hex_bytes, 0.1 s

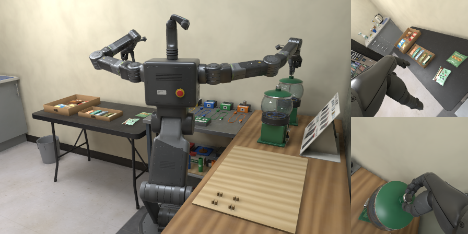R 766 367 1879, 1 100 0, 49 0 87, 22, tips 15 26 125, 23 63 125, 6 62 125, -10 43 56, -22 42 51. L -345 315 2078, 0 100 0, 70 0 -71, 96, tips 15 12 123, 24 -104 125, 6 -106 125, -10 -40 66, -21 -39 60. Base. Camera 718, -1 33 94, 100 2 0

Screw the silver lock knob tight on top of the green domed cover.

8017FE808800800800EEC7FF8297E48047EE7FA8027EC7F6800800800800800800800800800800800800000800800800800800800800800800800800800800800800800800800
